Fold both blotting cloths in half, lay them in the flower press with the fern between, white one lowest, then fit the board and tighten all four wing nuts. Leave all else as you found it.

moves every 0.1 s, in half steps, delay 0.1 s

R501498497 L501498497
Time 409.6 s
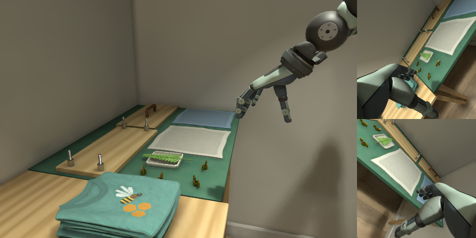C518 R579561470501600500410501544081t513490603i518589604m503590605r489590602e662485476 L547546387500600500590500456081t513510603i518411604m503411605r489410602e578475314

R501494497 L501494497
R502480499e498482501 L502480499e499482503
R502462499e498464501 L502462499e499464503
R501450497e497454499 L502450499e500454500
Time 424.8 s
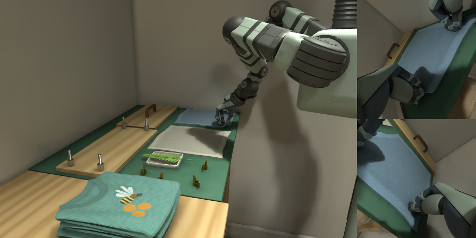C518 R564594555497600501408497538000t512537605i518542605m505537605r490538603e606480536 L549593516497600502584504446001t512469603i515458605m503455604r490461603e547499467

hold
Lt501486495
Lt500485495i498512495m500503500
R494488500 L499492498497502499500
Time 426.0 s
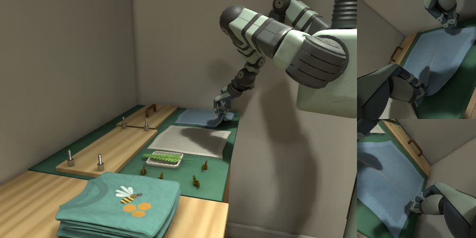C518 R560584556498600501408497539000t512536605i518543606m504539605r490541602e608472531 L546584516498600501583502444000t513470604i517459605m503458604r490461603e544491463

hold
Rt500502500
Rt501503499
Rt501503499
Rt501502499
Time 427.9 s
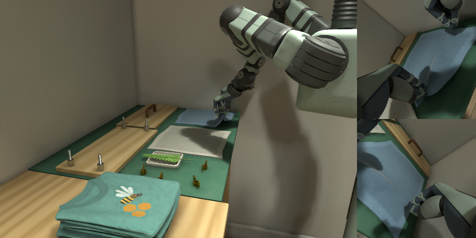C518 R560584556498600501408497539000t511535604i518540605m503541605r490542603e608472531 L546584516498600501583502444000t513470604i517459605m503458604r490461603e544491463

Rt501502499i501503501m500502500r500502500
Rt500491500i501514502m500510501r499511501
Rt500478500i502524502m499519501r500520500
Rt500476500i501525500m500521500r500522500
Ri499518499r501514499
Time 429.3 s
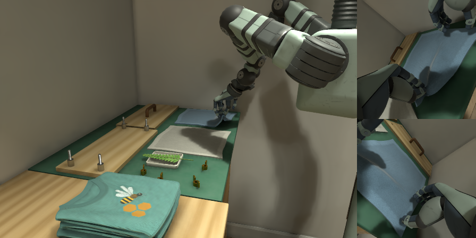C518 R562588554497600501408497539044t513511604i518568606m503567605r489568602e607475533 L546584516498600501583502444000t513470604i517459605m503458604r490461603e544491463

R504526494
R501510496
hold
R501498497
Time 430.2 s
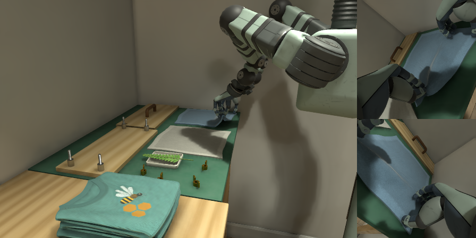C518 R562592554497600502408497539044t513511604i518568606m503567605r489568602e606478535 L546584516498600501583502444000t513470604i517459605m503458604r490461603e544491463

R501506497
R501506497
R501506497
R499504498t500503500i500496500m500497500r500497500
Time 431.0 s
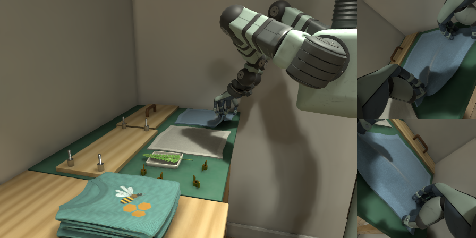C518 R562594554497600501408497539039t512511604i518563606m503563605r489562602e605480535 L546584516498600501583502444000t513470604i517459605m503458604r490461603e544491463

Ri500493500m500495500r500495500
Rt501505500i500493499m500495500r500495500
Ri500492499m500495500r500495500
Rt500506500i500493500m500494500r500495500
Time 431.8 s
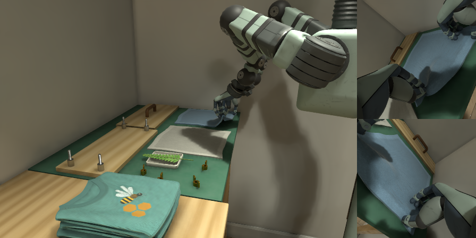C518 R562594554497600502408497539028t512510605i518550606m503552606r489550602e605480535 L546584516498600501583502444000t513470604i517459605m503458604r490461603e544491463

R503506497i500492499m500493499r500495500
Ri499493499m500494500r500495500
Ri499494499m500494500r500495500
Ri500494498m500494499r500495500
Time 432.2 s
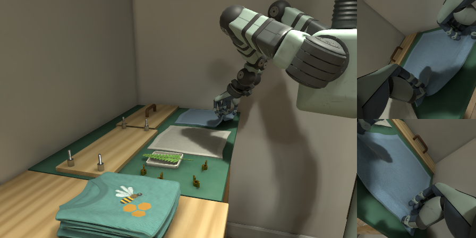C518 R562594554497600502408496539022t512510605i518543606m503547607r489544602e605480535 L546584516498600501583502444000t513470604i517459605m503458604r490461603e544491463

Rt501506500i500497499m500496499r500494500
Rt501513499i500496499m500496498
Rt502520497i499494498m501494497
Rt502525495i499491496m501492496
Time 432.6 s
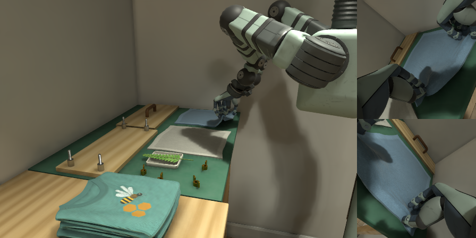C518 R562594554497600502408496539014t512514605i518538604m503545606r489539602e605480535 L546584516498600501583502444000t513470604i517459605m503458604r490461603e544491463

Rt502523495i499492496m501492497
Rt502518496m500493498
Ri498494497m500494498
Rm500494498
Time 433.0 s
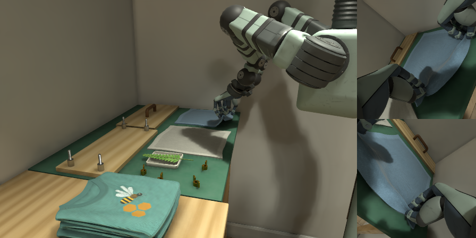C518 R562594554497600502408497539003t512523604i516537603m504540605r489538602e605480535 L546584516498600501583502444000t513470604i517459605m503458604r490461603e544491463

Rt502516496i500492496
Rt502518495m501493498
hold
hold
hold
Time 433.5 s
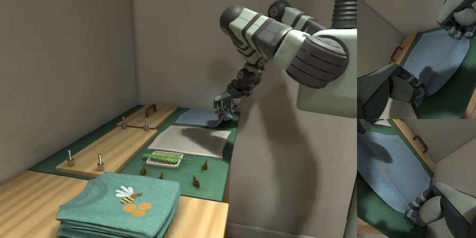C518 R562594554497600502408496539002t513523604i516537604m505538605r489538602e605480535 L546584516498600501583502444000t513470604i517459605m503458604r490461603e544491463

hold
R494482500
R491466503497498499500
R487458506
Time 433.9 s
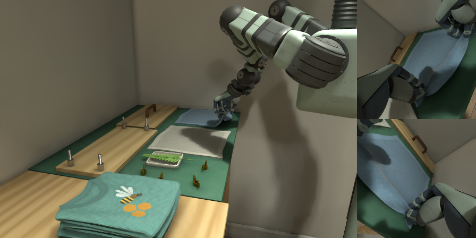C518 R561590555497600501408497538002t513523604i516537604m506538606r489538602e606477534 L546585516498600501583502444000t513470604i517459605m503458604r490461603e544491463

R489460506
R492474502
R497490499
hold
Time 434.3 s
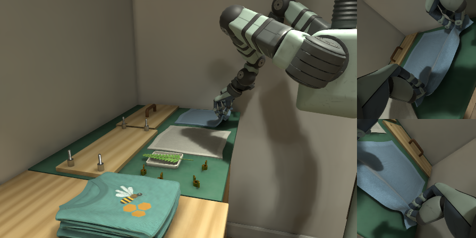C518 R559585556497600501408497538002t513523604i516537604m506538606r489538602e608474532 L546584516498600501583502444000t513470604i517459605m503458604r490461603e544491463

hold
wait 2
R491480503 L484482503
R475462508 L464466512501500502500
R456446514 L439452520503498501500
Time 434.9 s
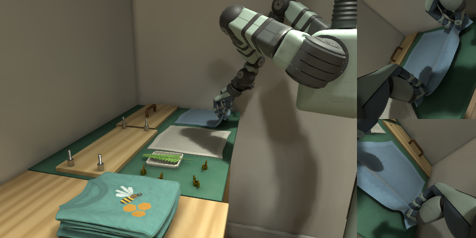C518 R558583557497600501408497538002t513523604i516537604m506538606r489538602e608472530 L544582517498600501583502444000t513470604i517459605m503458604r490461603e543489461

R441444519 L422450526
R421460524 L409462530
R409484526 L402484530503502501500
R407516524 L404514529
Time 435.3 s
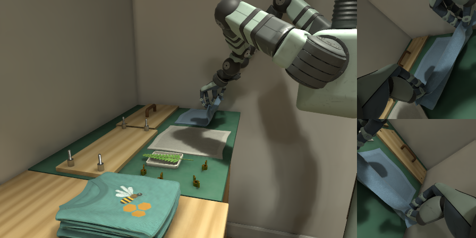C518 R541574562497600501407497538002t513523604i516537604m506538606r489538602e603473527 L524574524498600502583503444000t513470604i517459605m503458604r490461603e537487456

R409540524 L410540527500502500500
R418558521 L419558522500502500500
R428564517 L428562519
R447554511 L446554514
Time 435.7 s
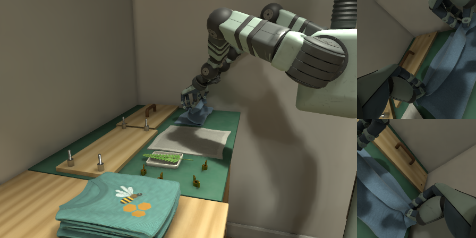C518 R525584567498600500408498538002t513523604i516537604m506538606r489538602e593490530 L507584528498600501582502443000t513470604i517459605m503458604r490461603e533499458

R466538507t501517495m498495497 L465540507
R484518501t501513496i500497498m498501498r500505500 L484518503t500490496i500506497m500498500r499496500
Rt500504499i502511502m499511500r500510501 L497504499t500501499i501493500m500490501r499485502
R501498497t500498500i501517501m500516500r499517501 Lt499509501i500486501m500486502r500484501
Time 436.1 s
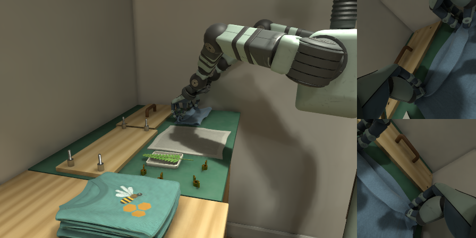C518 R518591569498600501408498538002t513524604i516539604m503539605r489540602e590498530 L500591530498600501582503444000t513469604i518458605m503456604r489459603e532504459

Rt500495501i501519501m500514500r500515500 Lt499511501i500484499m500488501r500483500
Rm500512500 Lr501492498
Ri500506500m500506500r501505499 Li500495500
Rt500499500
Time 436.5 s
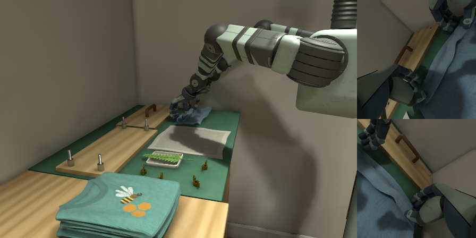C518 R518591569497600501408497538023t513521605i517558605m504556605r489557602e590498530 L500591530497600501582503444023t512478604i518442605m503443605r489442602e532504459

R503494497 L503494497t500502500i500499500m500498500r500499500
R505474496t500497500i500503500m500504500r500504500 L505474496t500506500i500496500m500495500r500495500
R510452492t500499500i500501500m500502500r500502500 L510454492t500502500i500499500m500498500r500498500
R522434478t500496500i500504500m500505500r500505500 L519436475t500504500i500497500m500496500r500496500e487456475
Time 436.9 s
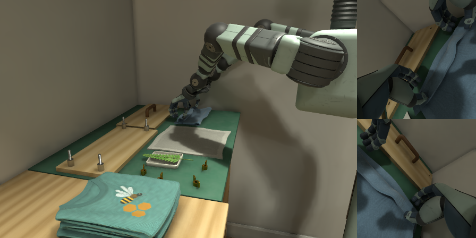C518 R519586568497600501408497538028t513519605i517560605m504560605r490560602e591494530 L501587530497600502582503443030t512482604i518439605m503439605r490439602e532500458

R537432458t500493500i500506500m500506500r500507500 L531434454500502500500t500505500i500494500m500494500r500494500e481444460
R550454433502502499500t500492500i500507500m500507500r500507500 L539454432t500506500i500493500m500493500r500493500
R557480418 L545480418500502500500t500505500
R560494415500502500500 L545494412500504500500
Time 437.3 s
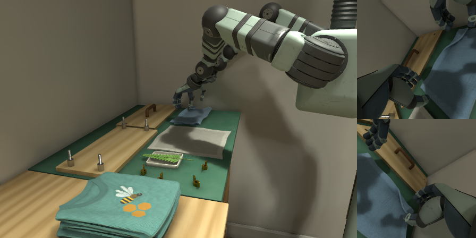C518 R529577556497600502408497539042t513512605i517566605m503567605r490567602e596477523 L509577517497600502582504442042t512488604i518433605m503433605r490433602e528488448

R559496415 L545498414
R560496415497502499500 L547498413497502499500
R562496412 L549496412497504499500
R560496415500502500500 L547496413
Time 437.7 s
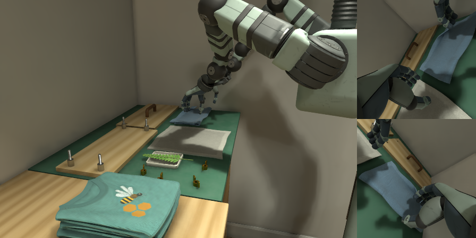C518 R540576540497600501408497540043t513511604i517567605m503567605r490568602e599467514 L518576501497600502580503440044t512489604i518433605m503432605r490432602e525481439

R557496418 L544496416500504500500
R546496434 L537498433
R533498453499502498500 L527498453
R518500477 L513500477e496500495
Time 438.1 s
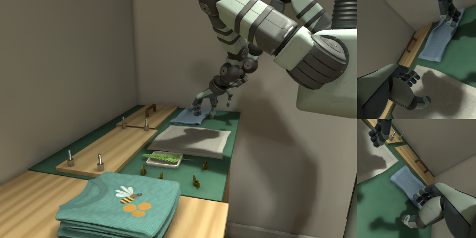C518 R551575525497600502409496541043t513511604i517567605m503567605r490568602e600462505 L527575486498600503579504438044t512489604i518433605m503432605r490432602e526477434

hold
L502500499
hold
B499500501
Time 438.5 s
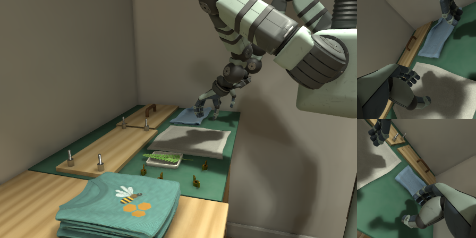C518 R552575523498600502409497541043t513511604i517567605m503567605r490568602e600462504 L528575484498600502579503438044t512489604i518433605m503432605r490432602e525477434

B493504511
B481510528
B469515545
B462518555
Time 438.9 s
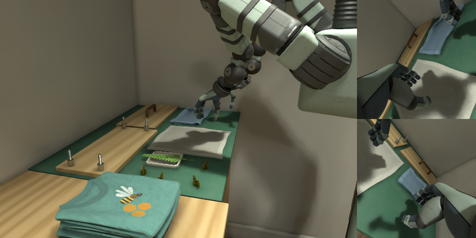C518 R549576512498600501406498535043t513511604i517567605m503567605r490568602e599462495 L527576471498600501583503444044t512489604i518433605m503432605r490432602e529477419

B462519554
B469516544
B482509527
hold
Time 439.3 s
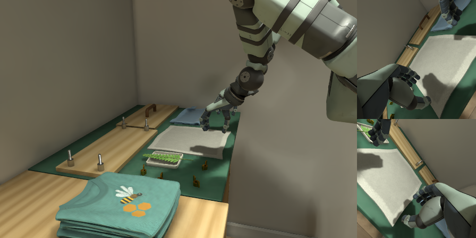C518 R547574485497600502403497522043t513511604i517567605m503567605r490568602e597462477 L531575442497600503589504455044t512489604i518433605m503432605r490432602e538477393

hold
hold
hold
hold
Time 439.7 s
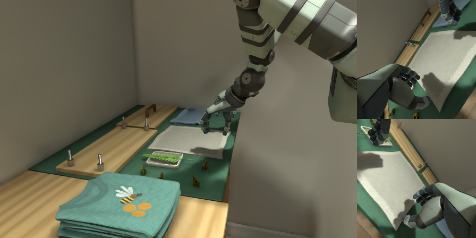C518 R545576488498600500403498522043t513511604i517567605m503567605r490568602e597462478 L530576445498600501590503455044t512489604i518433605m503432605r490432602e538477394

hold
hold
hold
R497518505 L496518508
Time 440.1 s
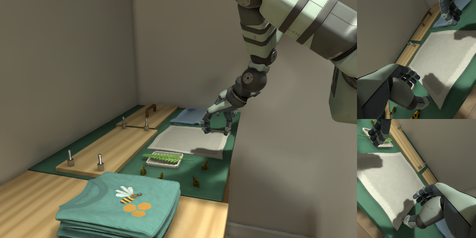C518 R546575486498600501402497522043t513511604i517567605m503567605r490568602e597462478 L530575443497600502589503456044t512489604i518433605m503432605r490432602e538477394

R493536504 L496536512
R490556508 L490556516
R488568508e455560536 L489566518500502500500
R494560506e464556545 L494560513
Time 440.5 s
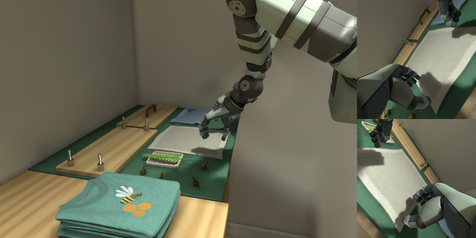C518 R544584488498600501402498522043t513511604i517567605m503567605r490568602e589471482 L528584446497600502589503455044t512489604i518433605m503432605r490432602e535486399

R499542503e477540533 L500542506
R504520499e488522514 L504520499
R505506496e495510504 L505506496500500500500
Re498504501
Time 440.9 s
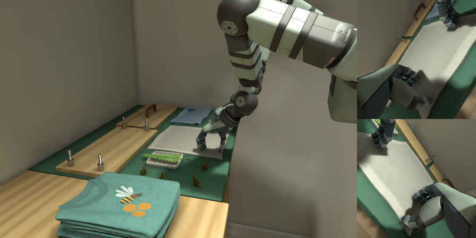C518 R543592488498600501402497522043t513511604i517567605m503567605r490568602e586476486 L528592447497600501589503455044t512489604i518433605m503432605r490432602e533491402

hold
hold
hold
L503498501
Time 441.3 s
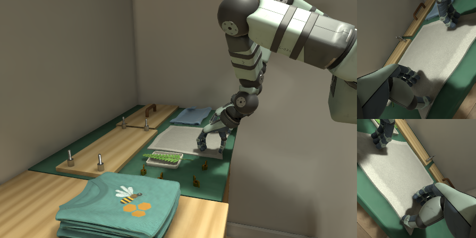C518 R543592488498600501402497522043t513511604i517567605m503567605r490568602e586476486 L528592447498600501589503455044t512489604i518433605m503432605r490432602e533491402

L503498501
L503498501
hold
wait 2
R502502499 L502502499
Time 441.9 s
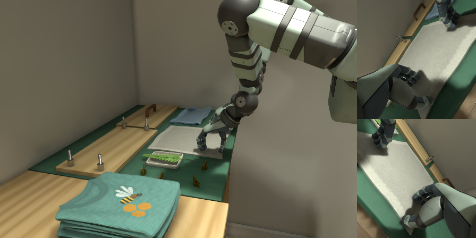C518 R543592488497600501402497522043t513511604i517567605m503567605r490568602e586476486 L528592447498600501589503455044t512489604i518433605m503432605r490432602e534491402

R502504499 L502504499
R500506500 L502506499
R500506500 L502506499
R502506499 L502506499
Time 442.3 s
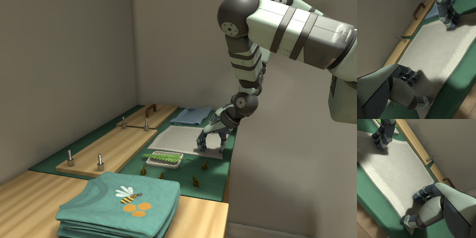C518 R543593488498600501402497522044t513511604i517567605m503567605r490568602e585477487 L528593447498600501589503455044t512489604i518433605m503432605r490432602e533492402

R502506499t500503500i500499500m500498500r500498500 L502506499t501498500i500502500m500502500r500502500
Rt500506500i500495500m500495500r500495500 Lt501495500i500505500m500505500r500505500
R500506500
R500506500i500495500m500495500r500495500 Li500505500m500505500r500505500
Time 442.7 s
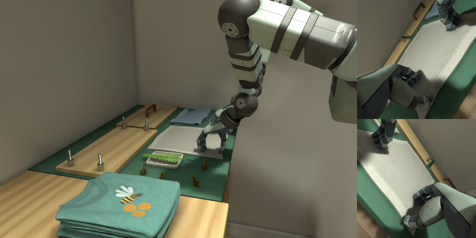C518 R543594488498600501402497522041t512512605i517565605m504565605r490565602e585478487 L528593448498600501589503455042t512489604i518435605m503434605r490435602e533492402

Rt500501500i500495500m500495500r500495500 L502508499i500505500m500505500r500505500
Rm500495500r500495500 Lt501495500i500505500m501505500r500505500
Ri500495500m500495500r500495500 L502506499t501499500i500506500m501505500r500505500
Rt500501500i500495500m500495500r500495500 Li500506500m500506500r500505500
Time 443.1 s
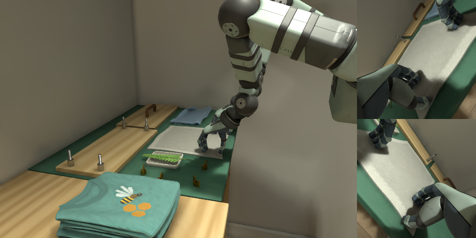C518 R543594488498600501402497522037t512510605i517560605m504560605r490559602e585478487 L528593448498600501589503455038t512489604i518439606m503438606r490441602e533492402

Ri500495500m500495500r500495500 Li500507500m500506500r500505500
Ri500495500m500494500r500495500 Li500508499m500506499r500505500
Ri500494500m500494500r500495500 L503506497t501498500i500509499m500507499r500505500
Ri500494500m500494500r500495500 Li500509499r500505500
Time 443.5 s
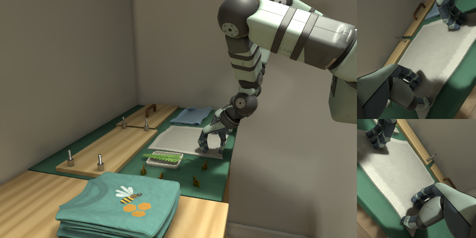C518 R543594488498600501402497522033t512509604i517556606m504555606r490553602e585478487 L527593448497600502589503455035t512490604i518443606m503443606r490447602e533492402

Ri500493500m500493499r500495500 Lm500505500r500505500
Ri500493499m500493499r500495500 Li499503499m500505500r500505500
Ri500492499m500493499r500495500 Lm500505500r500505500
Ri500492499m500494499r500495500 Lm500506500r500505500
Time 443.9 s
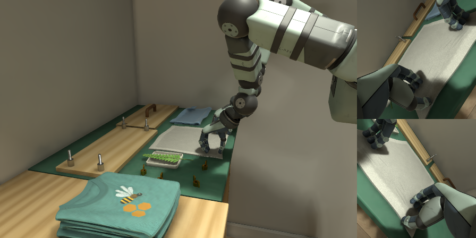C518 R543594488497600501402497522027t512509605i518549606m503548606r490546602e585478487 L527593448497600502589503455030t512491604i518446606m503449606r490454602e533492402

Rm500494499r500495500 Lm500506499r500505500
Ri500493499m500494500r500495500 Lt501495500m500502499r500499500
Ri500493498m500494500r500495500 Lt501488500i500505499m500504498r500499500
Ri500493498m500494499 Lt502481498i500509498m501505498
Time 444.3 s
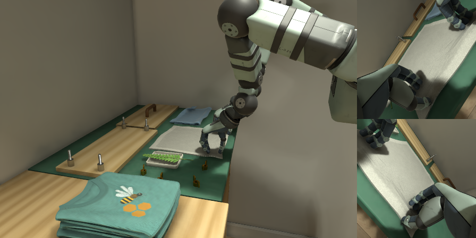C518 R543594488497600501403497522023t512509605i518544606m503544606r489541603e585478487 L527593448497600502589503455029t512490604i517447605m503450606r490456602e533492402

Rt501511499i500497499m500497498 Lt502478496i500511496m501507497
Rt501518498i499495498m500495497 Lt502478496i500510497m500507498r500502500
Rt502524496i499492497m501493496 Lt502484496i500507498m500506498r500503500
Rt502522496i499492497m501492497 L502504499i499505499m500505499r500503500
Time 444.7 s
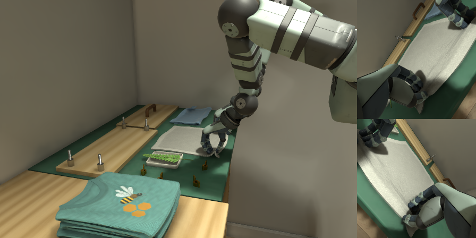C518 R543594488497600501402497522011t512516604i517538604m503542605r490538602e585478487 L528594448498600502589503455004t513473602i518457603m504456604r489457602e533492402

R504506501t502517496i499493496m501492497 L503506497t501491498i499506499m500506499r500504500
Rt501517496i498492496m500494498 Lt501490497i499506498
Lt501489497i500507498m500507498r500503500
Rt502518495 L503508497t501488497i500508498m501508498
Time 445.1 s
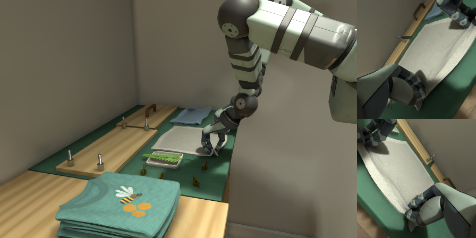C518 R543594488497600501402497522002t513521604i518535603m503537604r490538602e585478487 L528593448497600502589503455003t513473603i517458604m503457605r489460603e533492402

Rt502519495
Ri498494497 Lt501486496i499508497m501508497
Lt501484495i499509497m500508497
hold
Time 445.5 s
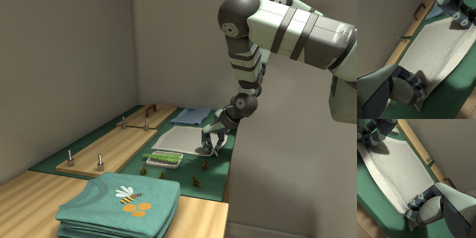C518 R543594488497600501402497522001t513522604i518536603m503536604r490538602e585478487 L527593448497600502589504455002t513474604i517460604m503459606r489461603e533492402

Lm501508497
Lt502482495i499510496
R501504502 L504506494
R495488504 L500492494i499510495
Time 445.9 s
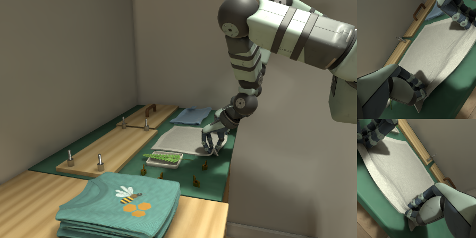C518 R543594488498600501402497522001t513522604i518536603m503536604r490538602e585478487 L527593448497600502589504455002t513474604i518460605m502460606r489461603e533492402

R489468506 L494474496497500499500t501481494i498511495
R487458504499500503500 L491462497
R490458501 L491460499
R496474501 L496476499
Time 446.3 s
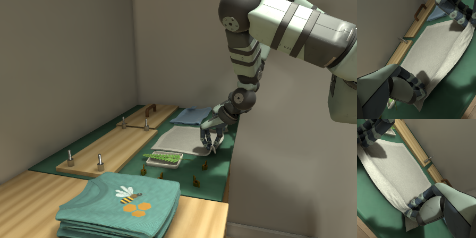C518 R541588489497600500403497522001t513523604i518536603m503536604r490538602e589472486 L526588448498600501589502455001t514474605i519459605m502460606r489462603e534486399

R500490500 L499492498
hold
hold
hold
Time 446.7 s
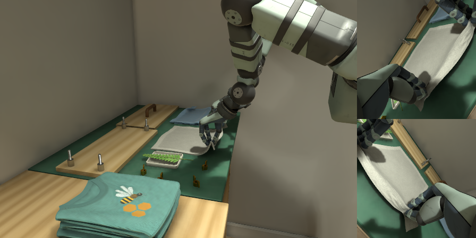C518 R540585489497600500403497522001t513523604i518536603m503536604r490538602e590472486 L525586448498600501589502455001t514474605i519459605m502460606r489462603e534486398

hold
hold
R503500501 L503500497
hold
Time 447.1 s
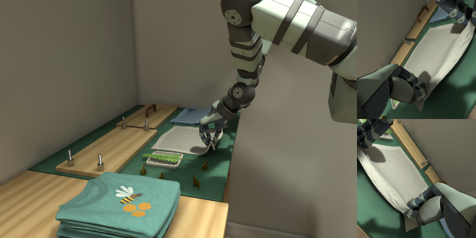C518 R540586489497600500403497522001t513523604i518536603m503536604r490538602e590472486 L525586448498600501589502455001t514474605i519459605m502460606r489462603e534486398

hold
hold
R487482504 L485482507
R470464510 L467464515
R448448515502502499500 L444448523
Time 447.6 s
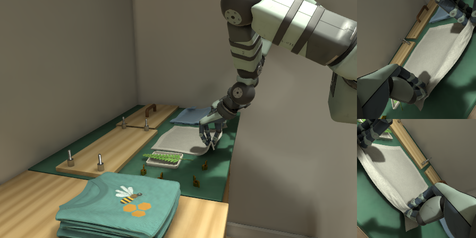C518 R537582490497600500403497522001t513523604i518537603m503536604r490538602e591470486 L522583449498600501589502455001t514474605i519459605m502460606r489462603e535484396

R431444521 L430444529
R416456527 L417456536
R409480532 L409480538e487522500
R410514534 L409514536
